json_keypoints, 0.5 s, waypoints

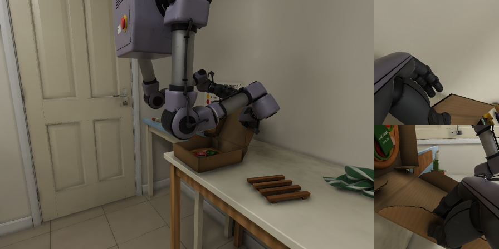R 447 -88 165, 74 30 -60, -27 95 15, 0, tips 15 40 123, 21 52 124, 5 51 125, -11 52 122, -30 57 109. L 536 122 292, -6 -97 -25, -99 2 15, 35, tips 15 -22 124, 23 -72 125, 5 -72 125, -13 -72 122, -33 -73 109. Base. Camera -250 -736 370, 48 85 -22, 87 -49 2
{"right": {"points": [358.5, -124.5, 236.8, 449.9, -97.6, 163.1, 444.4, -78.5, 166.1], "thumb": [14.9, 39.8, 123.1], "index": [20.8, 51.5, 124.3], "middle": [5.0, 51.3, 125.0], "ring": [-11.2, 52.0, 121.5], "little": [-30.2, 57.4, 108.6]}, "left": {"points": [542.9, 238.0, 321.6, 508.5, 122.7, 295.9, 562.8, 121.4, 287.7], "thumb": [15.2, -21.8, 124.2], "index": [22.7, -71.8, 125.4], "middle": [5.0, -71.6, 125.4], "ring": [-13.0, -72.0, 121.9], "little": [-33.4, -72.7, 109.4]}, "base": [0.0, 0.0, 0.000]}

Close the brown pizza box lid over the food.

{"right": {"points": [358.4, -124.6, 237.2, 449.7, -97.5, 163.5, 444.2, -78.5, 166.5], "thumb": [22.9, 73.9, 104.1], "index": [18.8, 27.2, 109.9], "middle": [5.0, 37.7, 117.1], "ring": [-11.3, 48.1, 119.8], "little": [-30.6, 56.3, 108.3]}, "left": {"points": [542.8, 217.5, 323.0, 508.7, 102.1, 296.9, 563.0, 100.9, 288.8], "thumb": [15.4, -21.5, 124.3], "index": [22.7, -71.1, 125.4], "middle": [5.0, -71.0, 125.4], "ring": [-13.1, -71.2, 122.0], "little": [-33.5, -72.3, 109.4]}}
